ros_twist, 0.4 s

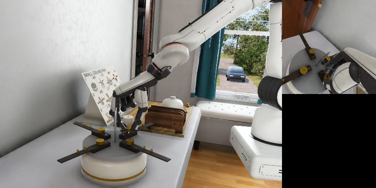R 589 136 134, 0 -1 -100, 100 -4 0, 15, tips 21 46 177, 34 82 178, 9 83 178, -15 61 79, -31 59 72. Base. Camera 479 927 432, 9 -97 -23, -99 -10 5

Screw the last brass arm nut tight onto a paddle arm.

twist: {linear: {x: 0.000, y: 0.000, z: 0.000}, angular: {x: 0.00, y: 0.00, z: 0.00}}
gripper: {position: 0.000}
thumb: {thumb_x: 0.003, thumb_y: 0.010, thumb_z: -0.003}
index: {index_x: -0.002, index_y: -0.007, index_z: -0.003}
middle: {middle_x: 0.000, middle_y: -0.007, middle_z: -0.003}
ring: {ring_x: 0.000, ring_y: 0.000, ring_z: 0.000}
little: {little_x: 0.000, little_y: 0.000, little_z: 0.000}
cmd_vel: {linear: {x: 0.000, y: 0.000}, angular: {z: 0.000}}
